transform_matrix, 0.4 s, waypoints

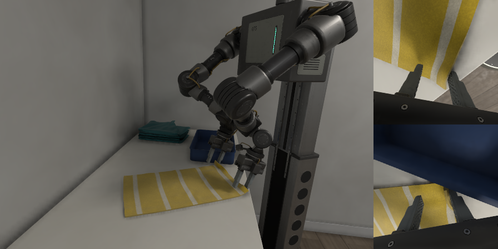R 271 -87 37, 34 0 -94, -94 -1 -34, 46. L 255 138 30, 35 0 -94, -94 -1 -35, 46. Base. Camera 724 817 503, -31 -91 -27, -95 31 3
right matrix: 0.006 -0.940 0.341 0.271 -1.000 -0.006 0.000 -0.087 0.003 -0.341 -0.940 0.037; gripper: 0.046
left matrix: 0.010 -0.938 0.345 0.255 -1.000 -0.009 0.004 0.138 0.000 -0.345 -0.938 0.030; gripper: 0.046
base: 0.000 0.000 0.000

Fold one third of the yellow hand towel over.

right matrix: 0.006 -0.999 0.051 0.256 -1.000 -0.006 0.003 -0.080 -0.003 -0.051 -0.999 0.128
left matrix: 0.002 -0.999 0.037 0.252 -1.000 -0.002 -0.003 0.140 0.003 -0.037 -0.999 0.126
